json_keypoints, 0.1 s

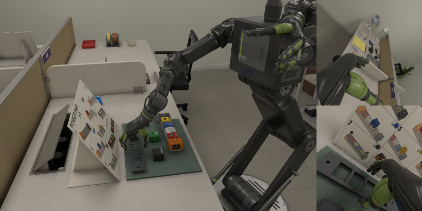R 615 -69 44, -1 0 -100, 96 -27 -1, 72, tips 15 3 124, 24 91 126, 7 90 125, -10 40 66, -22 39 60. L 421 370 557, 99 -6 -14, -1 -94 34, 96, tips 15 12 123, 21 -106 124, 4 -106 125, -13 -107 122, -28 -104 102. Base. Camera 929 848 734, -37 -81 -46, -90 43 -1
{"right": {"points": [615.9, -69.7, 164.4, 570.5, -56.8, 44.8, 659.4, -81.9, 44.0], "thumb": [14.7, 3.4, 124.4], "index": [24.2, 90.9, 125.6], "middle": [6.7, 90.5, 125.3], "ring": [-10.1, 40.2, 65.9], "little": [-21.7, 38.8, 59.8]}, "left": {"points": [302.7, 377.1, 573.4, 420.7, 315.2, 576.5, 422.0, 424.4, 537.5], "thumb": [15.0, 12.0, 123.1], "index": [21.1, -105.6, 124.2], "middle": [4.0, -106.2, 125.3], "ring": [-12.6, -106.9, 121.5], "little": [-28.1, -104.4, 102.2]}, "base": [0.0, 0.0, 0.000]}

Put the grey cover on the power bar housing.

{"right": {"points": [616.2, -70.1, 162.2, 570.6, -56.9, 42.7, 659.6, -82.9, 41.8], "index": [24.2, 90.4, 125.6], "middle": [6.7, 90.0, 125.3], "little": [-21.5, 38.9, 59.9]}, "left": {"points": [302.7, 376.7, 573.4, 420.7, 314.8, 576.5, 422.1, 424.1, 537.7]}, "base": [-0.1, -0.2, 0.000]}
